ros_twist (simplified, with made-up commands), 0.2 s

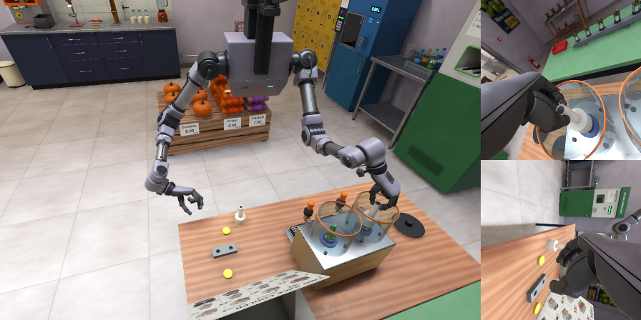R 399 -341 133, 67 38 -64, -50 87 0, 36, tips 15 21 125, 23 72 125, 5 72 126, -11 40 66, -27 38 59. L 647 349 348, -1 0 -100, -77 -64 0, 16, tips 15 -31 125, 22 -63 125, 5 -61 125, -12 -43 56, -28 -40 51. Base. Camera 1135 -277 1038, -75 15 -64, 17 99 3

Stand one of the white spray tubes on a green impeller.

right_twist: {linear: {x: 0.000, y: 0.000, z: 0.000}, angular: {x: 0.00, y: 0.00, z: 0.00}}
right_gripper: {position: 0.036}
right_thumb: {thumb_x: 0.000, thumb_y: 0.000, thumb_z: 0.000}
right_index: {index_x: 0.000, index_y: 0.000, index_z: 0.000}
right_middle: {middle_x: 0.000, middle_y: 0.000, middle_z: 0.000}
right_ring: {ring_x: 0.000, ring_y: 0.000, ring_z: 0.000}
right_little: {little_x: 0.000, little_y: 0.000, little_z: 0.000}
left_twist: {linear: {x: 0.000, y: 0.000, z: -0.024}, angular: {x: 0.00, y: 0.00, z: 0.00}}
left_gripper: {position: 0.000}
left_thumb: {thumb_x: 0.000, thumb_y: 0.000, thumb_z: 0.000}
left_index: {index_x: 0.000, index_y: 0.000, index_z: 0.000}
left_middle: {middle_x: 0.000, middle_y: 0.000, middle_z: 0.000}
left_ring: {ring_x: 0.000, ring_y: 0.000, ring_z: 0.000}
left_little: {little_x: 0.000, little_y: 0.000, little_z: 0.000}
cmd_vel: {linear: {x: 0.000, y: 0.000}, angular: {z: 0.00}}
